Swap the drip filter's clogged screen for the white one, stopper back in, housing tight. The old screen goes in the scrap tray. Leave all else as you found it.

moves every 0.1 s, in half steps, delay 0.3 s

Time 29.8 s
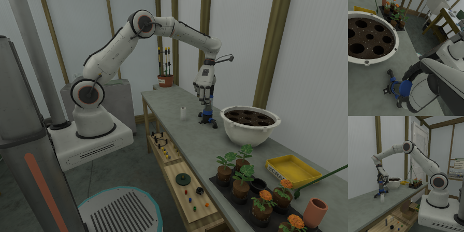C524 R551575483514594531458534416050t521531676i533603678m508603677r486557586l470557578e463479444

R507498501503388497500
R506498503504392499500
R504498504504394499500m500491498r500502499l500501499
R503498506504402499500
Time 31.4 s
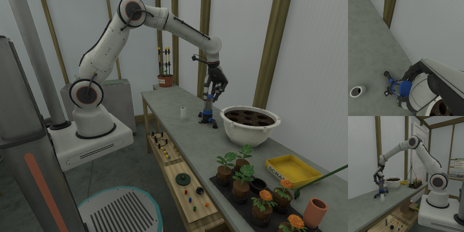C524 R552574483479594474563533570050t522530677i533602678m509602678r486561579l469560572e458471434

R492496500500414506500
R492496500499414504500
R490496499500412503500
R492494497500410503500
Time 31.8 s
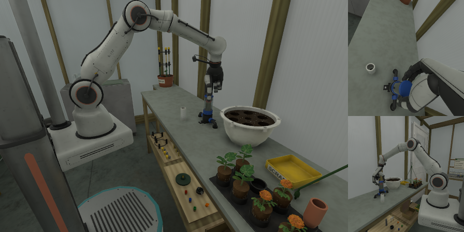C524 R552574483498594466510534594050t522530677i534602678m509602678r486561579l469560572e462475435

R493494496497408503500
R493492496497408503500
R493492496497422503500
R494490497497442503500
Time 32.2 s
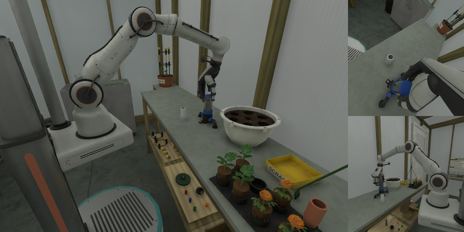C524 R551574483518594471457534583050t522531677i534602678m509603678r486561579l469560572e467480438

R496490499497470500500
R497492500497490500500
hold
hold
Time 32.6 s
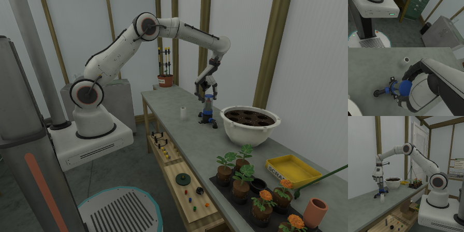C524 R551574483532594488414534538050t522532677i534603678m509603678r486561579l469560572e469483441

R497492500499504499500t499515497i499491499m500492498
R497494500499506499500t500506499i500497499m500497499
R497496500499506499500t500499500i500501500m500501500
R499498501t501499500i500501500m500501500
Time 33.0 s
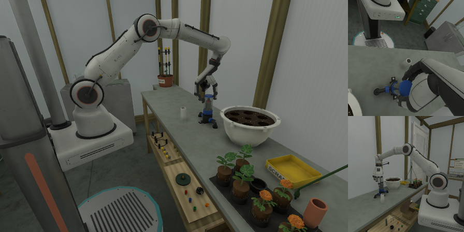C524 R551574483532594489412534533050t522532677i534603678m509603678r486561579l469560572e470484441

R497500503500508497500t501498500i500502500m500501500
R499500501500516500500t500498500i500502500m500502500
R499500501500534500500t500495500i499505500m500505500r500499501l500499501
R501500501500554500500t499494500m500504500r500498506l501497504
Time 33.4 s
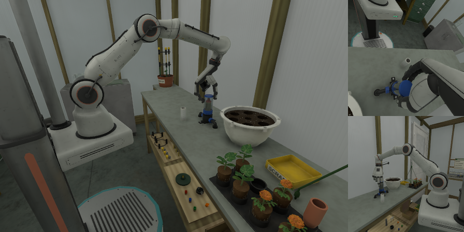C524 R551574483531594487413534536054t522530677i534604678m509605678r486561579l469560572e470484441

R500498503500574500500t499496500i500502500r500498505l502496506
R503498503500590500500r500498509l501498507
R504498501500594497500t500501500r500500506
R506498500500594497500r499500505l500500503
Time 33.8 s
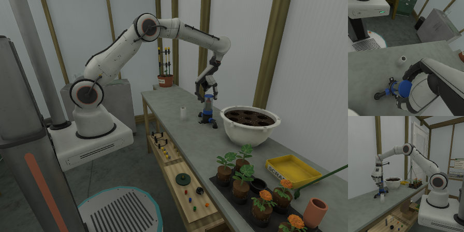C524 R551574484527594479425534556063t522525677i533609678m509609678r486560581l469558574e469484440

R506498500501590499500r500500503l501500502
R506498500503586497500r500500503l501500502
R504498496500586497500r500499502l501500503
R503498494500582497500r500499502
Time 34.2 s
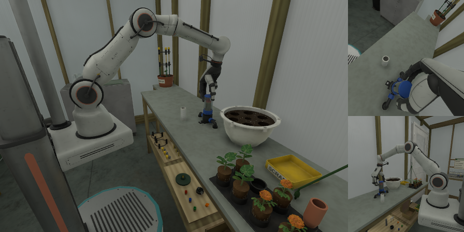C524 R551574484507594465478535591064t522524677i534609678m509610678r486559590l469556581e466479437

R504500496500580497500
R503500494499580496500
R503498494497580497500
R501498493499578499500
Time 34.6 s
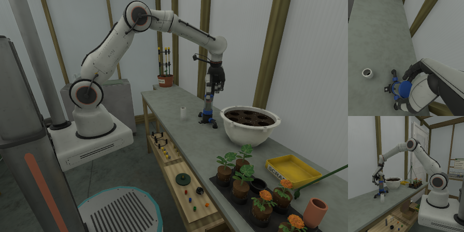C524 R552574484485594468537535586064t522524677i534609678m509610678r486558593l470556584e462474435

R501500493499578499500
R501498493497578497500
R500498492497580497500
R499500490499580499500
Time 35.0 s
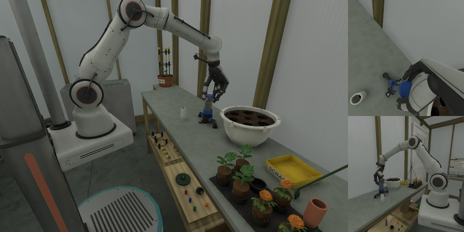C524 R552574484470594482580535549064t522524677i534609678m509610678r486557594l470556584e457471434

R497500492497584500500
R497500492497588500500
R494500492497594500500
R492500492496602501500
